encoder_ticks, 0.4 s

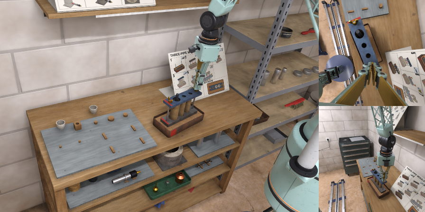R joints -15 35 126 0 19 -55, 614 153 205, 0 0 -100, 94 -34 0, 3. Torso joints 235. Camera -273 1015 947, 65 -47 -59, -51 -85 11
1881,2442,3483,2046,2266,1420,3,235

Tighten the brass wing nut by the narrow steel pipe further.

1880,2442,3481,2046,2268,1523,0,236
